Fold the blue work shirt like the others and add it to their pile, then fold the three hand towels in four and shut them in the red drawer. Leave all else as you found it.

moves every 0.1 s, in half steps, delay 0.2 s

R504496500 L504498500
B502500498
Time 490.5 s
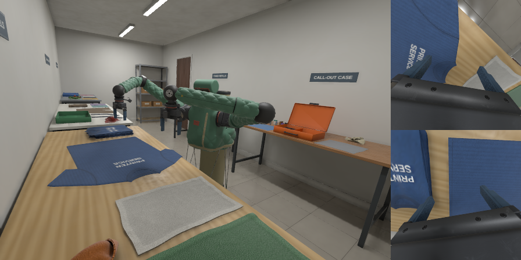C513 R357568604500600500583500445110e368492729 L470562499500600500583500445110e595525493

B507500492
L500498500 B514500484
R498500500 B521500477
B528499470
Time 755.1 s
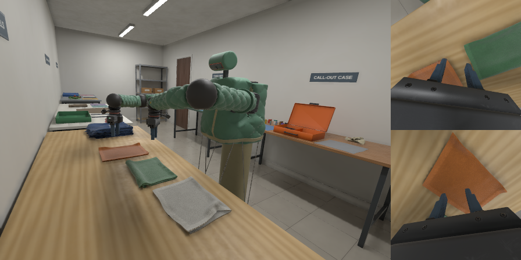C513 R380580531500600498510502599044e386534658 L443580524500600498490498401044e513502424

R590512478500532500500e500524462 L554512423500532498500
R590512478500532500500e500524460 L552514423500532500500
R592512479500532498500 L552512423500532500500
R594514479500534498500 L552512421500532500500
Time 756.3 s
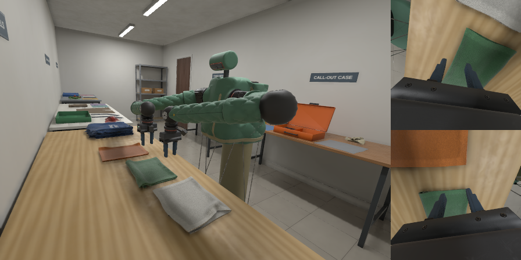C513 R433588518499600500570501571047e387546632 L473588477499600500430500429044e575508402

R537558495500514500500 L519556472500514498500
R518568498 L509568485500506500500
R508570501500502500500e510534499 L505570494
R504556502 L502556500498500500500
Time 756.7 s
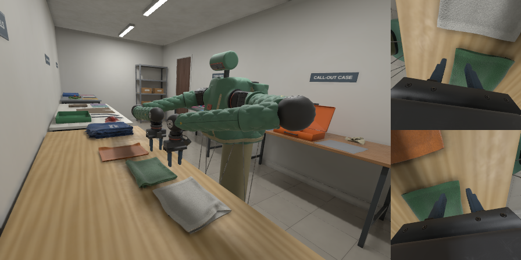C513 R447597514499600500583501556047e390554625 L481597465500600500417500444044e586512402

R502536502 L502534502
R502518502 L502518504
hold
hold
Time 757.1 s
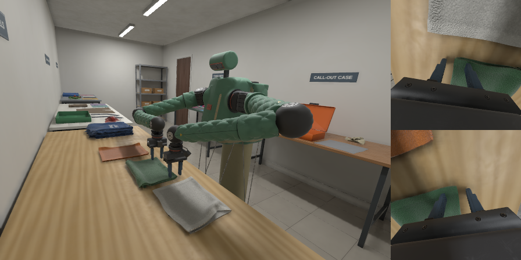C513 R448610514499600500583501555047e391559625 L482609463500600500417500445044e585518401

R502502502500500498500
hold
R500502502498500502494 L500502502500500502497
R498504498495500508500 L500504500495500508500e500502500
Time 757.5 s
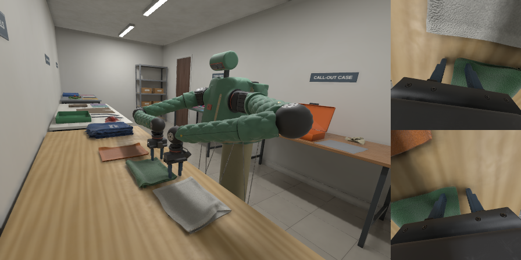C513 R448610514499600500583501555047e392560626 L482610463500600499417499444044e585518401

R496504498493500511492 L498506498493502511494
R496504498491500511500 L496504498491500513500
R496504498493500509495 L496504498493500509495
R494502499 L496502498
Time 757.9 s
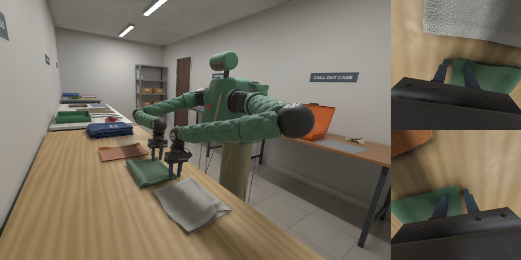C513 R448611513494600496583507555036e391560625 L481610463494600496417493445036e587518401

R494502499500500500495 L496502500500500500495
R494502499 L494502497
R496502500500500500494 L496502500500500500495
R494502497 L494502499
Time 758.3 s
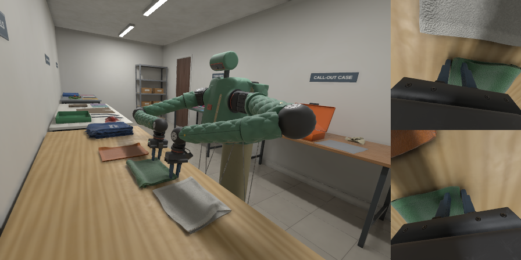C513 R447611512489599493583513554026e391559626 L480611462490599493417488446025e588519402

R496502500500500500495 L496502500500500500495
R494502499 L494502497
R494502497500500498492 L494500497500498498492
R492502497500500498492 L492500497500498498492
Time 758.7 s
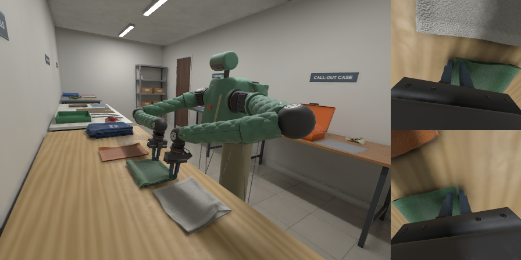C513 R446611512489599493583513554016e391559625 L480610462489599493417487446017e587519402

R492502497500500500494 L494502497500500500494
R496502500500500500494 L496502498500500500494
R498504502500500500495 L498504500500500500495
R498504502500500500495
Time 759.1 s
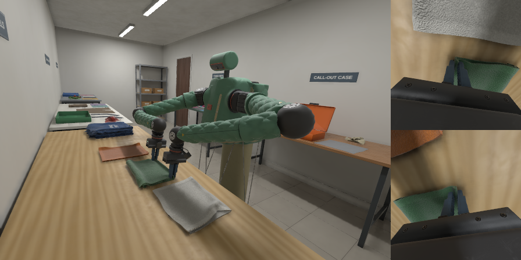C513 R445610511489599493583513554009e391559625 L478610461489599493417487445009e587519401

hold
hold
R498502502 L498500500
R496496500 L496494500
R492484497 L492484497
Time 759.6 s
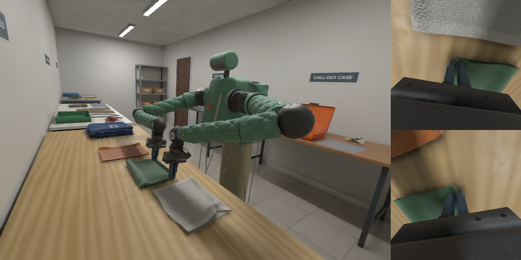C513 R445610511489599493583513555008e391559625 L478610461489599493417487445008e587519401

R488474495 L488474495
R485462493e498494496 L485460493e488480501
R485448493e493470491 L485448493e488474501
R483440490 L483438490
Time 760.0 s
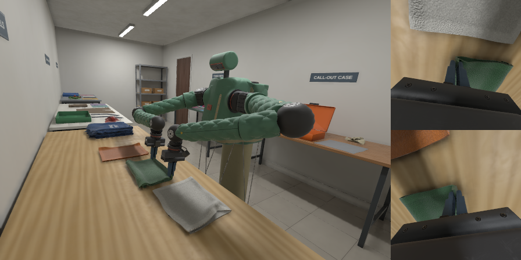C513 R442606510489599493583513554005e391557625 L476606459490599493417488445005e586518401

R479436488 L479436488
R475440486 L473440483
R469442483 L468442481
R466444479 L466444481
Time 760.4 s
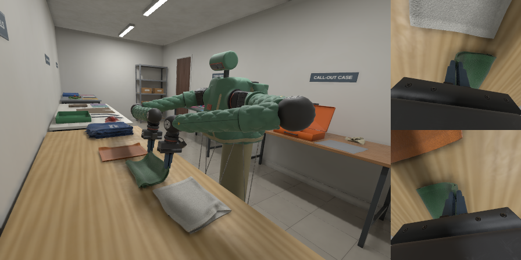C513 R438594507489599493583513555005e389550623 L472594456490599493417488445005e586512402

R464446478 L464446480e474476502
R462446478498500502500 L462446478498500502500
R464450478 L462448476
R462446476 L462446476
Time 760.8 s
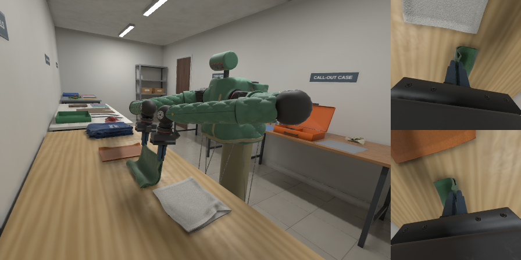C513 R432584502490599493583512554005e388544621 L465584452490599493417488445005e583507402

R462448476500500502500 L462448476
R460448476 L462450476498500502500
R460452474e500470480 L460450476e463482507
R458456474498500502500 L456454474e463480505
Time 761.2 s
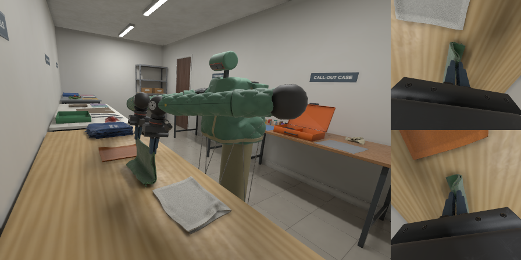C513 R423573496488599493583514554005e387538618 L456573446489599493417487445005e579503402

R454460474 L454460474498500502500
R451468471498500504500 L452468471498500504500
R449472467498500504500 L449472469
R451474467498500504500 L451476469498500504500
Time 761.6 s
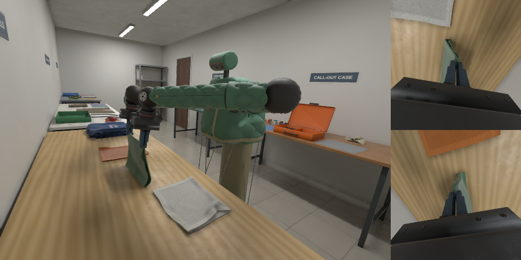C513 R413564490488599492583514554005e387532615 L447564440488599492417485446005e573499403

R456478472 L454478472e453498508
R464482478498500504500 L464482478e463492507
R471484485 L471484483498500502500e463498507
R481488492 L481488490e474506504
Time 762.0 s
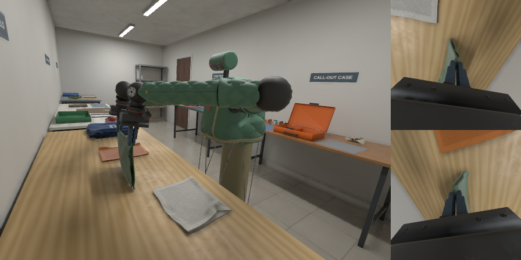C513 R403560483486599491582516554005e387528611 L436560433486599491418484446005e567497404

R490492495 L488492495e476506504
R496496498
hold
hold
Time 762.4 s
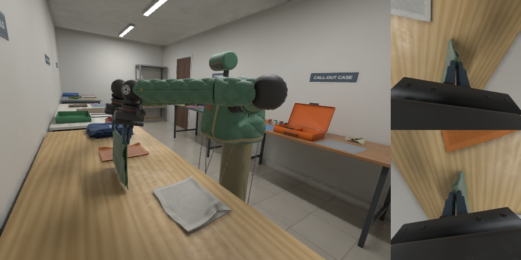C513 R399558481485598491582518554005e387527609 L432558430486599490418483446005e563496405

hold
hold
hold
R499498506 L499496506
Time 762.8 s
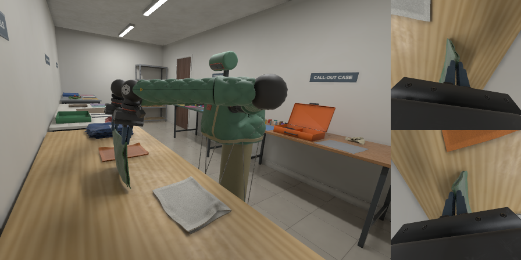C513 R399558481485598491582518554005e387527609 L433559430486598490418483446005e563496405

hold
R499496506
L500494504
hold
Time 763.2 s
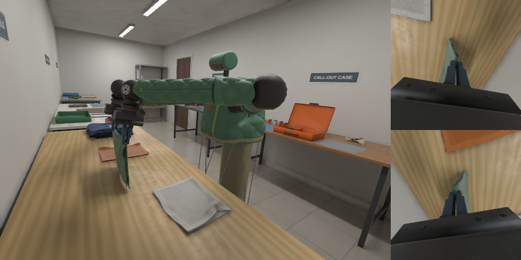C513 R399559481485598491582518554005e387527609 L432558431486599490418483446005e563496405

hold
hold
hold
hold
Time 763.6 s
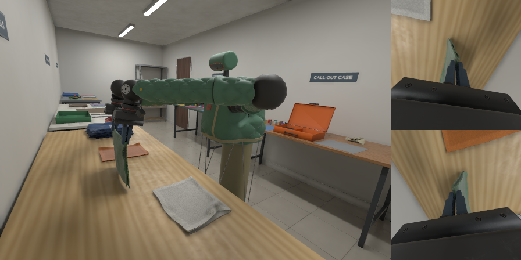C513 R399558481485598491582518554005e387527609 L432558431486599490418483446005e563496405

hold
hold
hold
hold
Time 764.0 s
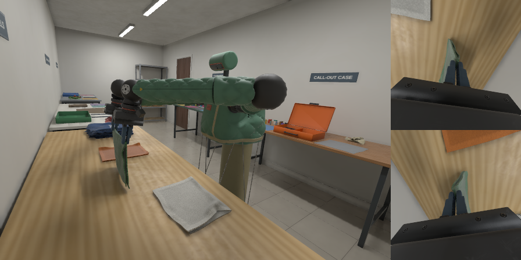C513 R399558481485598491582518554005e387527609 L432558431486599490418483446005e563496405

hold
hold
hold
hold
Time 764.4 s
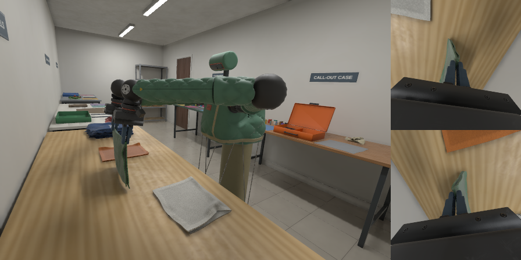C513 R399558481485598491582518554005e387527609 L432558431486599490418483446005e563496405

hold
hold
hold
R504498504 L504498504
R507498507 L507498507
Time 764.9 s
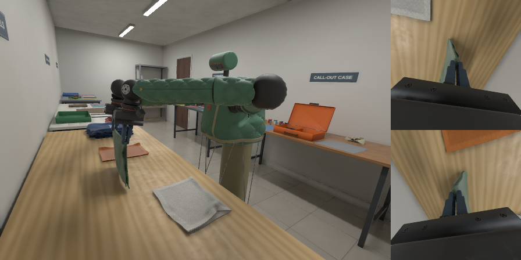C513 R399558481485598491582518554005e387527609 L432558431486599490418483446005e563496405

R515496511500500498500 L515496511502500498500
R521496516500500496500 L521494516
R528496521502500496500 L528496523502500496500
R536498525502500496500 L536498527503500494500
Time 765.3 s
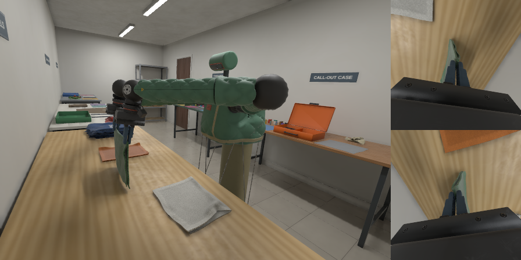C513 R401558483486599491582517554005e387527610 L434558432487599491418484446005e564496405

R543498530505500494500e500506504 L543496530503500494500
R549498537505500492500e499506506 L549496535505500494500
R553496539505500492500 L555496537505500492500
R558498542505500492500 L558498542505500490500e516500498
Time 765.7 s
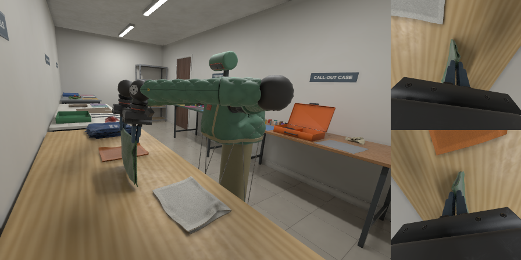C513 R409559488489599493583513555005e387528612 L442558437490599493417487445005e568497404

R559498540505500490500e497482510 L558498542505500490500e518498498
R558498542507500491500e495470512 L558498542507500491500e518502498
R558496542507500491500e497488510 L558496542507500491500
R558498542507500491500e500506504 L559496540505500490500
